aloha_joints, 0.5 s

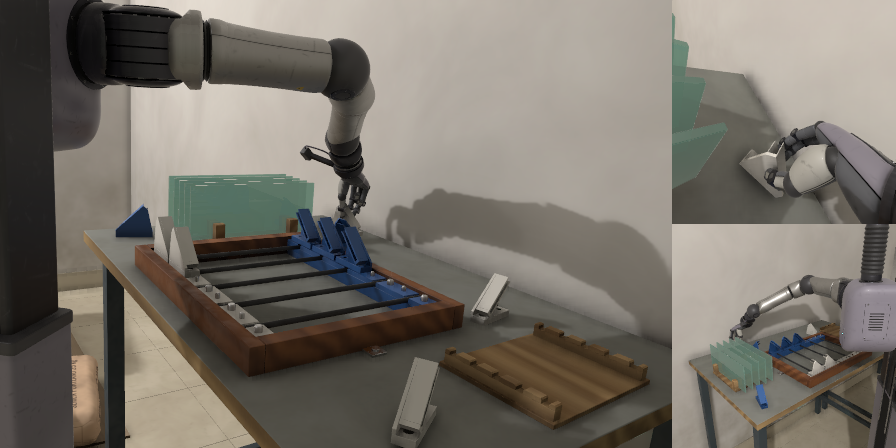R joints 94 63 60 78 -112 -33 60, 591 -373 858, 6 12 -99, 91 -41 0, 20, tips 13 24 104, 19 57 105, 5 57 104, -8 34 50. Torso joints 785. Base. Camera -670 -551 1113, 96 15 -22, 17 -98 7
[1.635, 1.095, 1.052, 1.356, -1.959, -0.583, 1.051, 0.25, 0.013, 0.024, 0.104, 0.019, 0.057, 0.105, 0.005, 0.057, 0.104, -0.008, 0.034, 0.050, 0.785, 0.000, 0.000, 0.000]

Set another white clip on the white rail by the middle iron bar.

[1.811, 1.169, 1.112, 1.447, -1.862, -0.788, 0.919, 0.07, 0.014, 0.032, 0.101, 0.019, 0.052, 0.104, 0.005, 0.053, 0.103, -0.008, 0.034, 0.049, 0.784, 0.000, 0.000, 0.000]
